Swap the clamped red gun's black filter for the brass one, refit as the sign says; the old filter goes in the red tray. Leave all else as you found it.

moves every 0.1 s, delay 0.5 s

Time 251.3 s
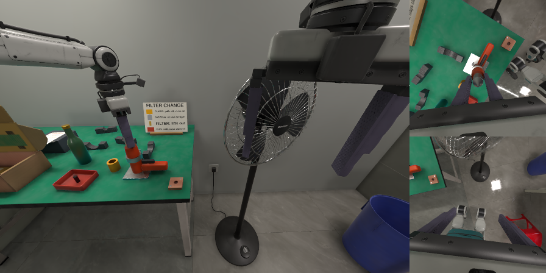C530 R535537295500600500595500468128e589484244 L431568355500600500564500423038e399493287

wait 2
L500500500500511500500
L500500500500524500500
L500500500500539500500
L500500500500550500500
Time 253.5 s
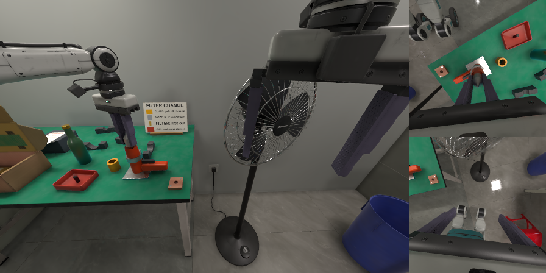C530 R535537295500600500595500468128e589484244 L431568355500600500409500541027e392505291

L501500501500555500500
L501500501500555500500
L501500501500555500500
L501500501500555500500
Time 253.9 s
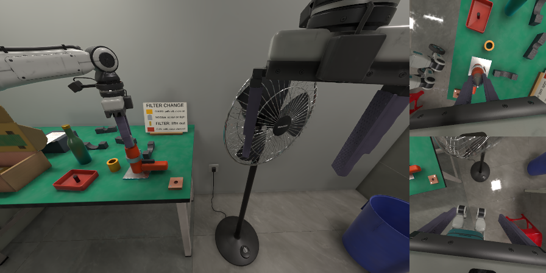C530 R535537295500600500595500468128e589484244 L431568355500600500470500595027e391509292

L500500500500555500500
L500500500500556500500e498508503
L500501500500556500500
L500501501500553500500
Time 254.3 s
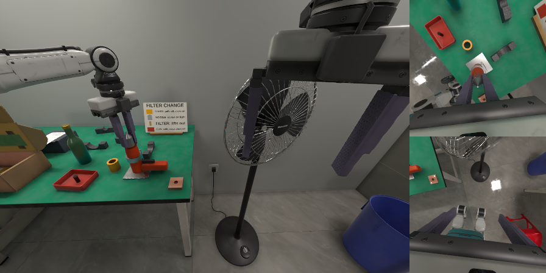C530 R535537295500600500595500468128e589484244 L431568355500600500559500581027e390511292

L500500501500543500500
L500500500500531500500
L500500500500517500500
hold
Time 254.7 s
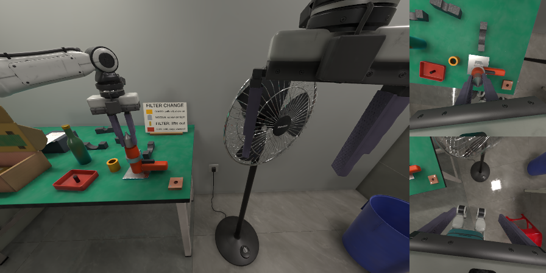C530 R535537295500600500595500468128e589484244 L431568355500600500599500510027e389514293

hold
L500500500500498500511
L500500500500495500500
L500500500500488500500
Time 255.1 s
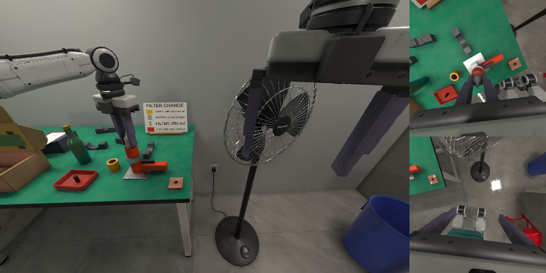C530 R535537295500600500595500468128e589484244 L431568355500600500593500464027e389514294

L500500500500479500500
L500500500500464500500
L500500500500451500500
L500500500500446500500e501498500
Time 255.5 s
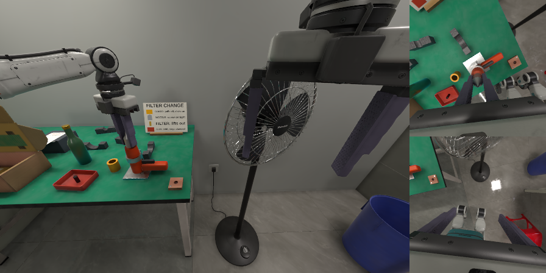C530 R535537295500600500595500468128e589484244 L431568355500600500594500466027e389514293

L500500500500445500500
L500501500500445500500
L500500500500445500500
L500499500500445500500
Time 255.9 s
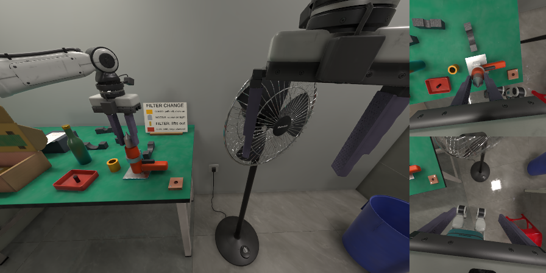C530 R535537295500600500595500468128e589484244 L431569355500600500600500506038e390513293

L500500500500445500500e501497500
L500500500500445500500
L500500500500445500500
L500500500500445500500
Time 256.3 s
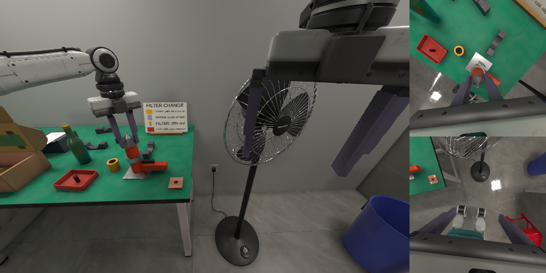C530 R535537295500600500595500468128e589484244 L431569355500600500555500584038e390511292

L500500500500444500500
L500500500500444500500
L500500500500445500500e502496499
L500499500500445500500
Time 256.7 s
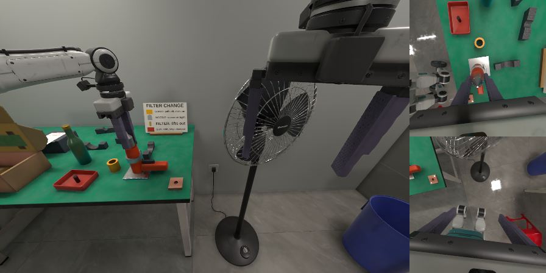C530 R535538295500600500595500468128e589484244 L431569355500600500475500597038e390509292

L500500500500445500500
L500500500500445499500
L500500500500445499500
L500500500500445500500
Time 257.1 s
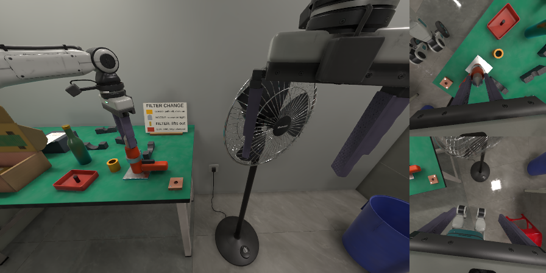C530 R535538295500600500595500468128e589484244 L431569355500600500416499555038e391507291

L501500500500445500500
L500500499500445500500
L500499500500445500500e503494498
L500500500500445500500
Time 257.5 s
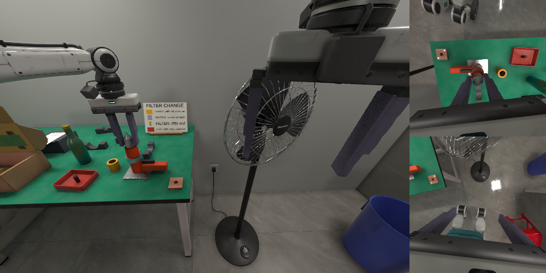C530 R535537295500600500595500468128e589484244 L431569355500600500406500465038e393504290

L500500500500445500500
L500500500500445500500
L500500500500447499500
L500500500500458500500
